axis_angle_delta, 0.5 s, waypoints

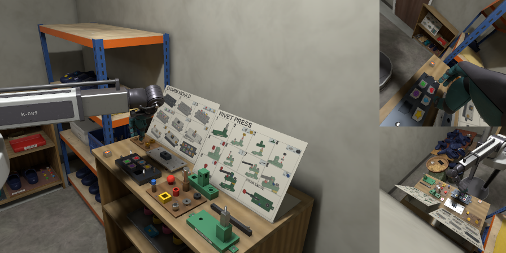R 617 -17 173, -1 1 -100, -13 99 1, 35, tips 15 23 122, 24 73 123, 6 73 123, -9 31 78, -19 32 70. Base. Camera 200 -1054 704, 50 76 -40, 84 -55 1

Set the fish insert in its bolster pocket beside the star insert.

position: -0.1 0.0 0.0; rotation: -0.27 -0.95 -0.12 0.1; gripper: 3.5; thumb: 0.0 0.0 0.0; index: 0.0 0.0 0.0; middle: 0.1 0.1 0.0; ring: 0.0 0.0 0.0; little: 0.0 0.0 0.0
base: -5.2 1.5 0.0
